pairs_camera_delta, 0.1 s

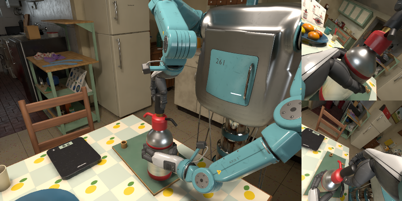R 30 3 644, 2 91 42, -27 -40 88, 41, tips 15 19 124, 23 75 125, 6 75 124. L 31 168 729, -12 -26 96, 99 -7 11, 88, tips 15 6 124, 21 -98 125, 4 -97 126. Base. Camera 594, -2 -91 -42

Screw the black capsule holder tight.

R: position x=+0 y=+0 z=+1 rotation rx=+0.0 ry=-5.6 rz=-2.8 grip=+1 thumb thumb_x=+0 thumb_y=-1 thumb_z=+0 index index_x=+0 index_y=-1 index_z=+0 middle middle_x=+1 middle_y=+0 middle_z=+1 | L: position x=+0 y=+0 z=+0 rotation rx=-0.2 ry=+0.0 rz=-0.1 grip=-15 thumb thumb_x=+1 thumb_y=-35 thumb_z=+1 index index_x=-1 index_y=+27 index_z=+2 middle middle_x=+0 middle_y=+14 middle_z=-1 | base forward=+0 left=+0 turn_left=+0.0
